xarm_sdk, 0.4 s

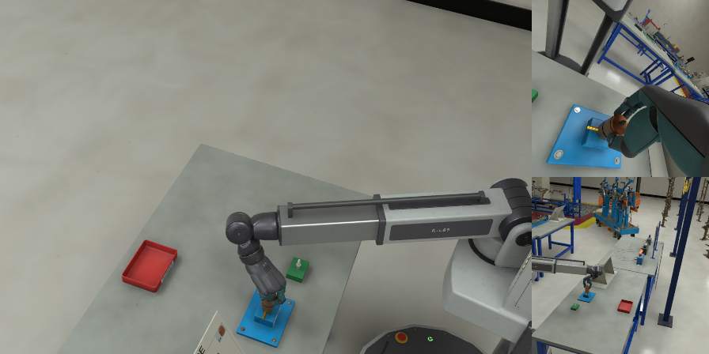R 537 376 930, 1 1 -100, -98 18 0, 31, tips 16 24 122, 24 70 123, 6 70 123, -8 29 65, -17 31 57. Camera 158 1345 2378, 29 -66 -70, -88 -47 8
arm.set_servo_cartesian([536.5, 376.4, 929.9, -179.7, 0.4, -100.5])
arm.set_gripper_position(286)
arm.move_thumb(15.9, 23.8, 122.0)
arm.move_index(24.0, 69.8, 123.3)
arm.move_middle(5.7, 70.3, 122.8)
arm.move_ring(-7.7, 28.8, 64.5)
arm.move_little(-17.0, 30.9, 56.6)

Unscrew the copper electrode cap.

arm.set_servo_cartesian([536.6, 376.8, 929.3, -179.8, -0.1, -116.2])
arm.set_gripper_position(320)
arm.move_thumb(15.7, 21.5, 122.0)
arm.move_index(24.2, 71.9, 123.3)
arm.move_middle(5.7, 73.2, 122.7)
arm.move_ring(-7.8, 28.8, 64.4)
arm.move_little(-16.7, 30.9, 56.5)
